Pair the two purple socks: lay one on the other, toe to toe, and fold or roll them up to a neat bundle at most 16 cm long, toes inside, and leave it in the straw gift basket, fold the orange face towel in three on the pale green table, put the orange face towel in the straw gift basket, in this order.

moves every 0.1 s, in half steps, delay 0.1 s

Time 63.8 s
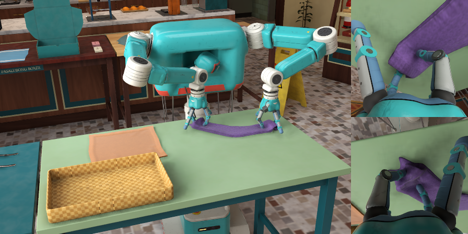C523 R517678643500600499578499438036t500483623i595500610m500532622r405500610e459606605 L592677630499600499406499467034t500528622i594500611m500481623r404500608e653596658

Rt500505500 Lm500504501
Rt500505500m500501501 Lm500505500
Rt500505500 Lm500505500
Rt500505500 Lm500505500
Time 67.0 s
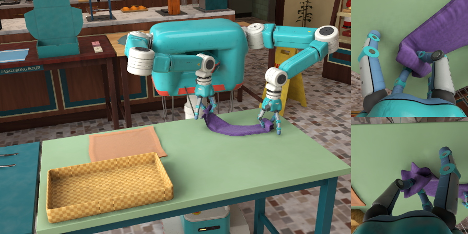C523 R528661639499600500588501452001t500508618i576500622m500522621r424500622e466594606 L592677630488599496406487467002t500525621i575500622m500509618r422500621e657597664

R570476476500464500500 L503496501495502513500
R572488475500462500500 L503496501497500514500
R572498475499464498500i500500499r500500499 L501496502497500514500
R572514475499470498500 L501496502495500513500
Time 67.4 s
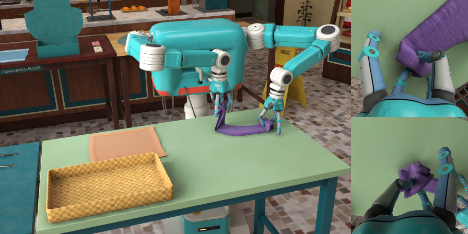C523 R543659633499600500598501478001t500508618i575500622m500522621r425500622e477594609 L592677630478597493408477468002t500525622i575500622m500509617r424500622e660596669

R570530476500476500500 L501496502495500513500
R564548478500480500500 L503496501495500513500r500500499
R555558482499484498500 L501496502496500512500
R540548486499488498500i500500501r500500501 L501496502497500510500m500522477
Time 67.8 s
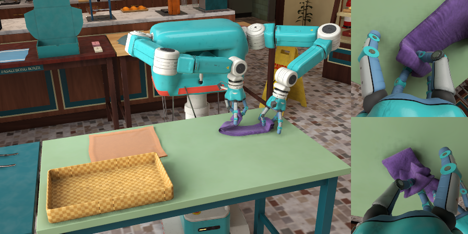C523 R558669628499600501600501494001t500508618i576500621m500522621r424500621e489601613 L592677630469594489411467469002t500525622i575500622m500510617r425500622e662596674

R525530492499492498500e521514513 L501496502499500507500
R511514495t500517485
L500498500498500501500r500500501
hold
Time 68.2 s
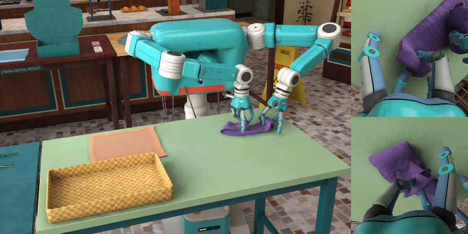C523 R561673626499600500600501497001t500508618i576500622m500522621r424500622e492603615 L592676630466593488412464470002t500525622i575500622m500510617r424500621e663596675

Ri500500499r500500499
Lr501500500
hold
hold
hold
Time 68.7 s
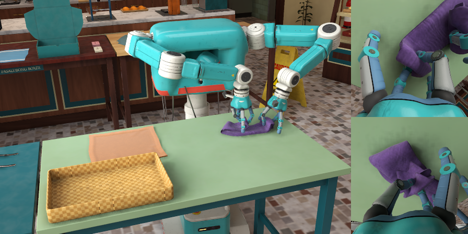C523 R561673626500600500600500497001t500508618i576500621m500522621r424500621e492603615 L592676630466593488412464470002t500525622i575500622m500510617r425500622e662596675

Ri500500501r500500501
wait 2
R501496502t500515487i499500500m500471483r501500500
Rt500500497i506500496m500481491r494500496
R501494502t500478504i512500493m500499500r488500493
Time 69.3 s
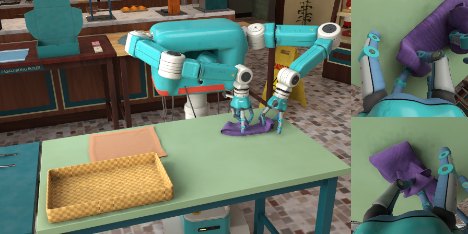C523 R561673626500600500600500497001t500508618i575500622m500522621r425500622e492603615 L592676630466593488412464470002t500525622i575500622m500510617r425500622e663596675

Rt500462505i518500489m500511502r482500489
R498494501t500465503m500516503
R498492501500498500500t500478501i510500493m500512503r490500493
R496474502500494500500t500492500m500505501
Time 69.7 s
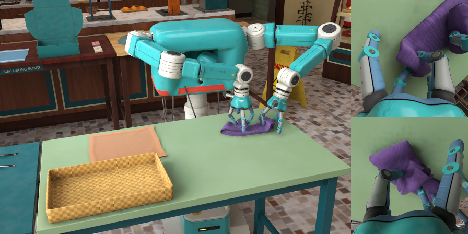C523 R561672626500600500600500497046t500471623i593500612m500530623r407500612e492603615 L592676630466593488412464470002t500525622i575500622m500510617r425500622e663596675

R488454503500488500500t500498500
R470440500500482500500i502500498r498500498 L499496503
R453438496500478500500
R454456493500474500500
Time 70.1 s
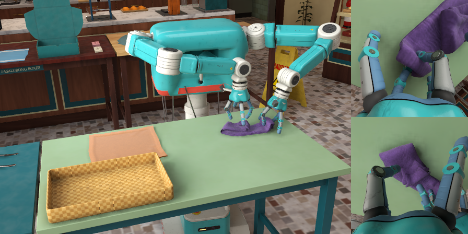C523 R556662626500600500600500508052t500467623i595500610m500533623r405500610e485596612 L592676630466593488412464470002t500525622i575500622m500510617r425500622e663596675

R460478493500470500500
R448488489500468500500 L496488500502502495500
R429488486500468500500 L489476500504506488500
R419486481500468500500e425486481 L482460499506510478500
